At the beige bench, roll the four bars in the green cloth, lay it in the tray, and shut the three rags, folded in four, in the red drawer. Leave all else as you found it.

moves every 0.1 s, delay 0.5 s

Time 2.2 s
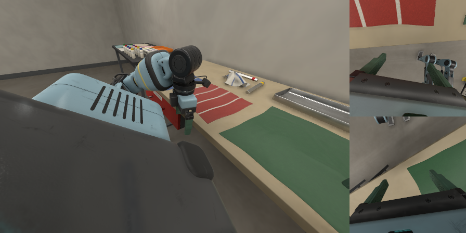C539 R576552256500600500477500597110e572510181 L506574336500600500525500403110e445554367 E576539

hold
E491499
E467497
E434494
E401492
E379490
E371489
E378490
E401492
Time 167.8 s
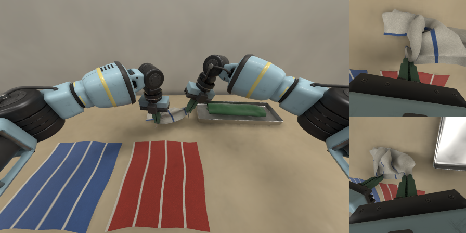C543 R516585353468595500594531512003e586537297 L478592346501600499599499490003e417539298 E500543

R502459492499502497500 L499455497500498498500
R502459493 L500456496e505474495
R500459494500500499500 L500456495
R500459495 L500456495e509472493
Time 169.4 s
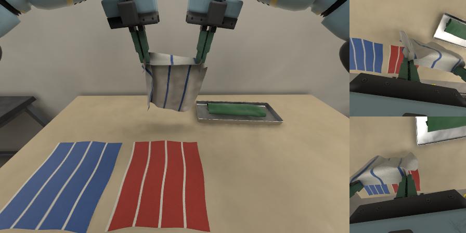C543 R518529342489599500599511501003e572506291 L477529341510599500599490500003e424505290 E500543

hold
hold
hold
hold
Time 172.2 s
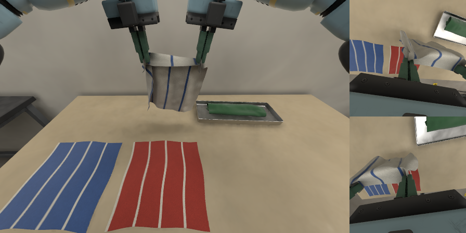C543 R518529342490600500599510497003e572506291 L477529342509600499599490493003e424506290 E500543

R500502501500505499500 L500502502501510501500
R500502501500505499500 L501502502501511501500
R500502502500506499500 L500502502501511501500
R500501502500505498500 L500502501501509501500
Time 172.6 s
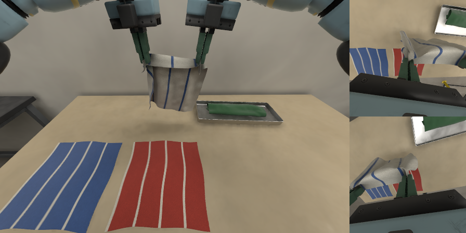C543 R518530343492600500599508490003e570506291 L477530342507600499597493478003e425506291 E500543

R500501501500504499500 L500501501501507501500
L500501501500505501500
R501501501499502500500 L500501501500503500500
hold
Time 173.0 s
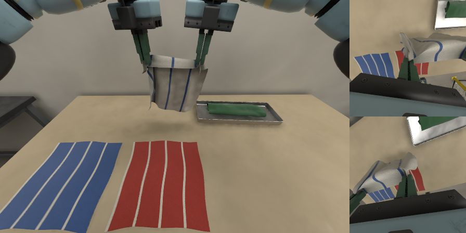C543 R518531343494600500598506481003e570506291 L478530343506600500593494462003e427507291 E500543

hold
hold
hold
hold
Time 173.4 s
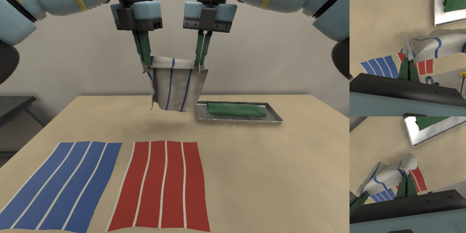C543 R519531344495600501597505476003e569506291 L477531344505600500588496454003e427508292 E500543

hold
B499497500
B498492500
L502499499 B497487500
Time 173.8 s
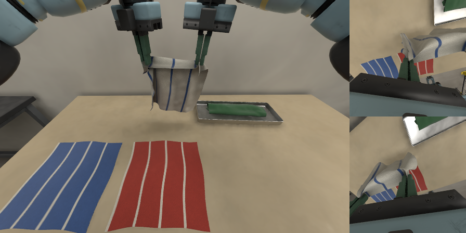C543 R519531344495600500597505475003e569506291 L477531344505600500588495453003e427508292 E500543

B496483500
B495479501
B494476501
B493473501
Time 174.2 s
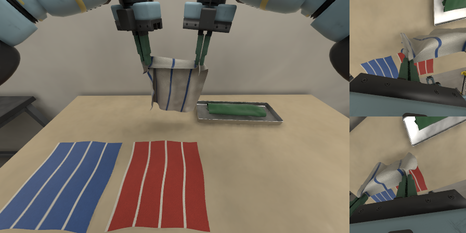C543 R519531344495600500597505475003e570506291 L477531344506600500588495453003e428508291 E500543

B492470500
B492468500
B492466501
R500500500 B491465501
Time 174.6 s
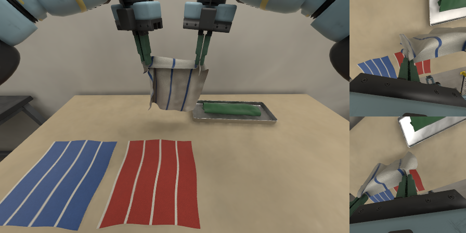C543 R519531344495600500597505475003e570506291 L478531344505600500588495453003e429507291 E500543

B491464501
B491463500
B491463501
B491463501
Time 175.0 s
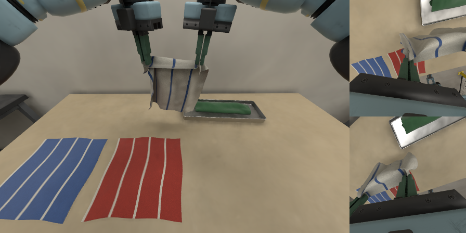C543 R519531344495600500597505475003e571506291 L478531344505600500588495453003e429507291 E500543

B491464501
B492467500
B492469500
B493471501
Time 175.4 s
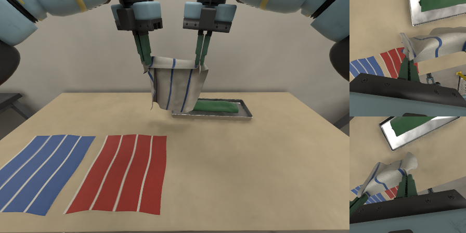C543 R518531344495600500597505475003e571506291 L478531344505600500588495453003e429507291 E500543

B494474501
B495478500
B495481500
B496485500
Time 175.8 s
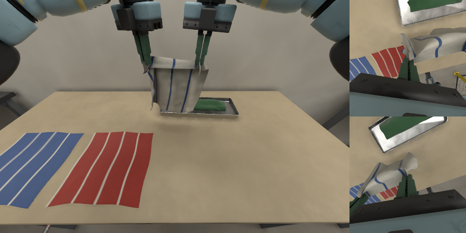C543 R518531344495600500597505475003e570506291 L477531344505600500588496453003e428507291 E500543

B497489500
B498494500
hold
hold
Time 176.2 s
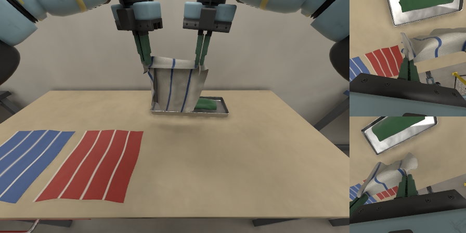C543 R518531344495600500597505475003e570506291 L477531344505600500588496453003e428507291 E500543

hold
hold
hold
hold
